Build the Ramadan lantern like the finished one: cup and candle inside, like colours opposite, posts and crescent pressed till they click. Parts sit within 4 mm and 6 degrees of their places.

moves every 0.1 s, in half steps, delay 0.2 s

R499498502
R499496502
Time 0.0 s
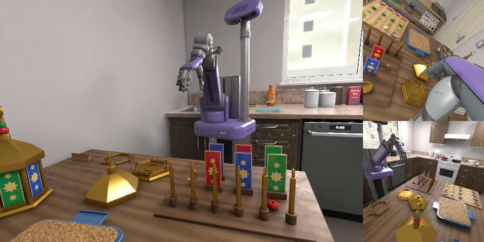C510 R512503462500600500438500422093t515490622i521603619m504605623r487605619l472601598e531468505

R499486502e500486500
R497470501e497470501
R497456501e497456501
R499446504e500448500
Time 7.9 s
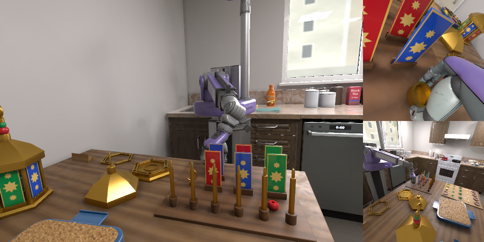C510 R528578434500600500410500456045t515516622i521575623m504576623r488570620l472575608e551522474

R488462504
R466462506i499493499
R436468512m500495499
R412474514500498500500
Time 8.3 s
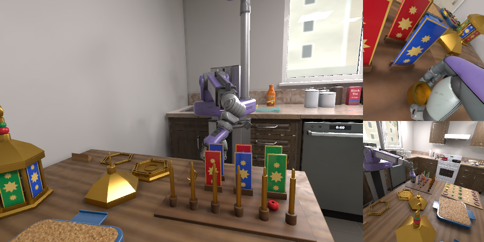C510 R528574434500600500410500456043t515517622i521575623m504576623r488570619l472572608e551519474

R394480516
R385484517
R384486519
R384488519499498502500
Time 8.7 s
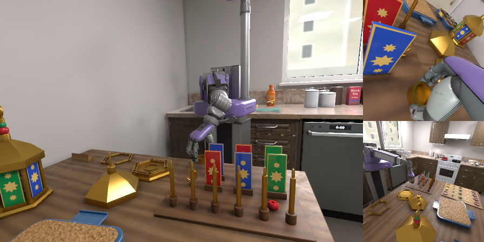C510 R512569436501600500411501455043t515517622i521575623m504576623r488569619l472572608e538514476

R385492517
R385494517
R387496518
R389500518t499510499
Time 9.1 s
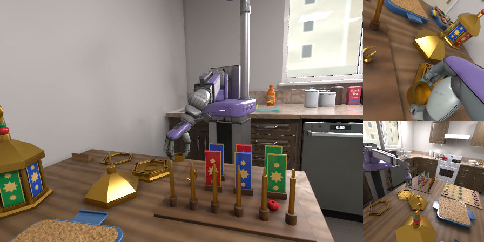C510 R490567439501600500411501454043t515517622i521575623m504576623r488569619l472572608e520513479

R402504517
R427510513
R454510509
hold
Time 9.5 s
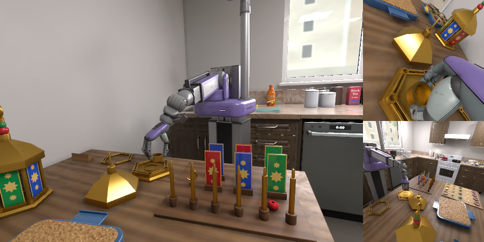C510 R468568442501600500411501454043t514517622i521575623m504576623r488569619l472572608e502513480

R495500502
hold
hold
hold
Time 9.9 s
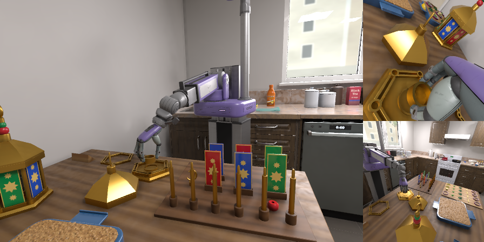C510 R462569443500600500411500454043t514517622i521575623m504576623r488569619l472572608e497515481

R503516503
R505534504
R506534502
R501520503500498500500
R499510502
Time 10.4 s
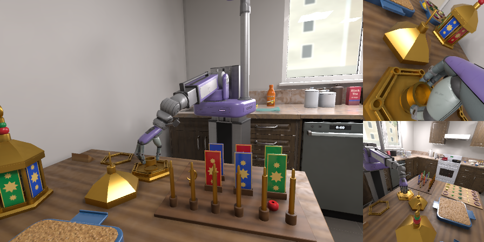C510 R463573443500600500411500454043t514517622i521575623m504576623r488569619l472572608e498518481

R499506502
R499504502
hold
hold
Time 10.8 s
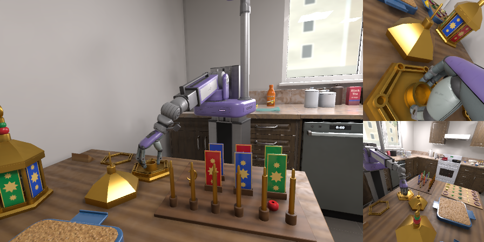C510 R463576443500600500412500453043t514517622i521575623m504576623r488569619l472572608e498521481

Rt501511498
hold
Rt501505499i500497500m500498499
Rt499500500i500499500m500499500
Rt500499500i500501500m500501500r500501500l500501500
